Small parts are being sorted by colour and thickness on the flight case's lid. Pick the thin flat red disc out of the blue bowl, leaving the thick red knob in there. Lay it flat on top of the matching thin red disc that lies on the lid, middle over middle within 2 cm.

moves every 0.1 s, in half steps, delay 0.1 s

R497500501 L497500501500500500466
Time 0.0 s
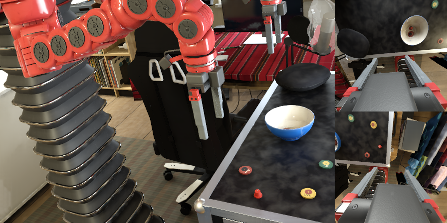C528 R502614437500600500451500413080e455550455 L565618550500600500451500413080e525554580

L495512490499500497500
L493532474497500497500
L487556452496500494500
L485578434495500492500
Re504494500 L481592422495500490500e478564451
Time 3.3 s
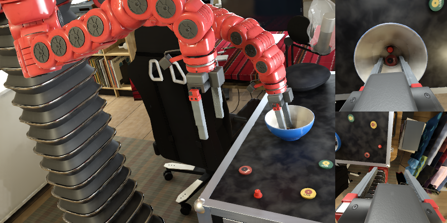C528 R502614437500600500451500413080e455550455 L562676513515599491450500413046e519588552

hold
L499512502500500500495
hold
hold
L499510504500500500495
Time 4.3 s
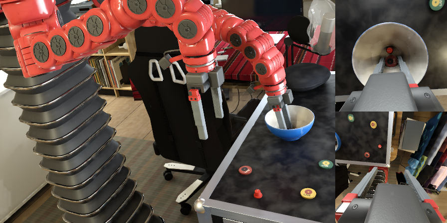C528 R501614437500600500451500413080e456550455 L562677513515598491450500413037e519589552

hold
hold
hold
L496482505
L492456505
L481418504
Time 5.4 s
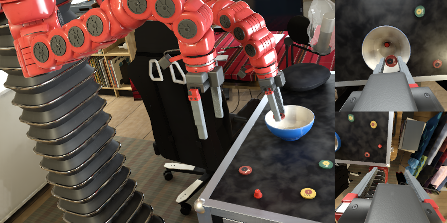C528 R501614437500600500451500413080e455550455 L555659511516598491451500413037e515575554

L403496407
L405510403
L404522405
L408530406
L413536415
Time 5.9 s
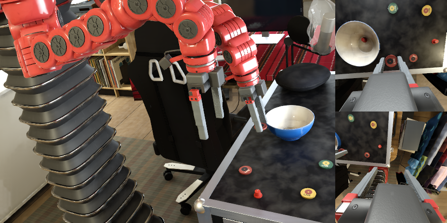C528 R502614437500600500451500413080e456550455 L537657493515599492451500413037e505574541

L421536422
L436532439
L450526453
L470518473
hold
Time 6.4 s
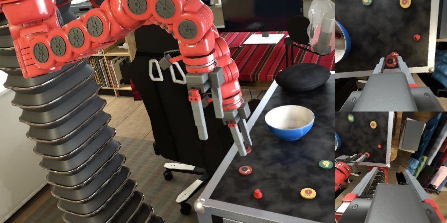C528 R502614437500600500451500413080e455550455 L523663478515599492451500413037e496578528

hold
hold
hold
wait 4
L500520504
L502540505
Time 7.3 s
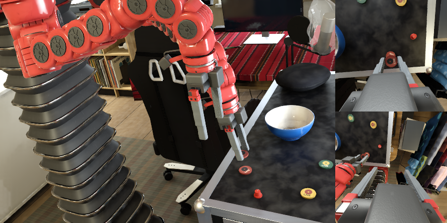C528 R501614437500600500451500413080e455550455 L521664476515598491451500413037e494580526

L504558506
L505562504
L503554503
L500542504
L499528504
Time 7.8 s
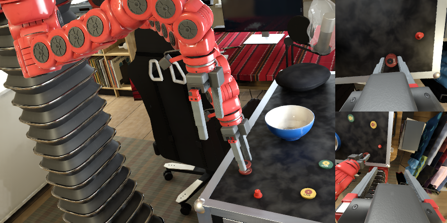C528 R502614437500600500451500413080e455550455 L522675476515599492451500413037e495586524

L500518504
hold
hold
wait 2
L497500501500500500511
hold
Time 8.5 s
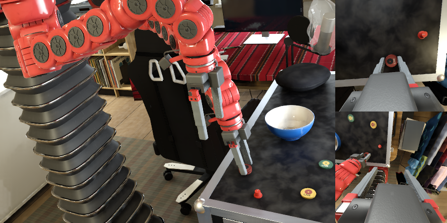C528 R502614437500600500451500413080e455550455 L522678476515598491451500413037e495588524

hold
hold
L499488504
L499464504
L498432506
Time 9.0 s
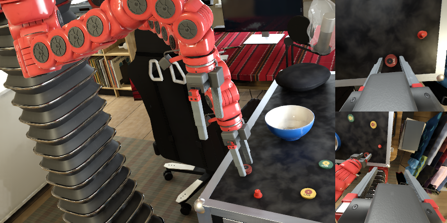C528 R502614437500600500451500413080e455550455 L522677476515598492451500413048e495588524

L493402506
Re506494500 L493388508500500500532e501440524
L495386509
L494408504
L495446507
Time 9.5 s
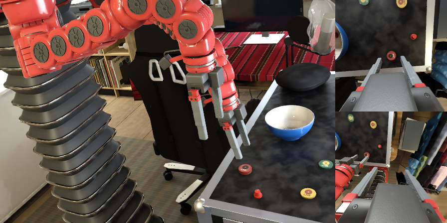C528 R501614437500600500451500413080e455550455 L521660477516598491451500413062e494577528

L497476503
hold
hold
hold
hold
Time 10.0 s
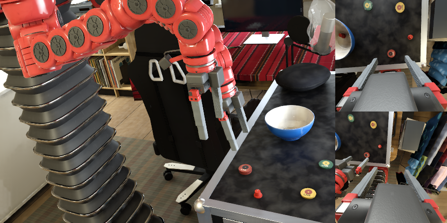C528 R502614437500600500451500413080e455550455 L520653477515598491451500413080e494574529

hold
hold
hold
hold
hold
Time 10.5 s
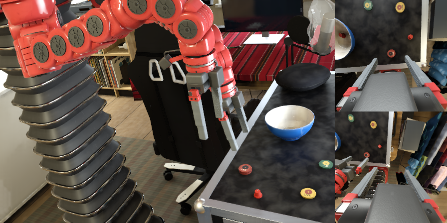C528 R502614437500600500451500413080e455550455 L521653477515598491451500413080e494574529

hold
hold
hold
hold
hold
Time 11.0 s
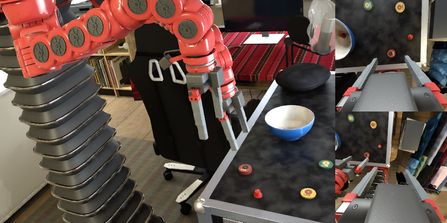C528 R502614437500600500451500413080e455550455 L521653477515598491451500413080e494574529

done
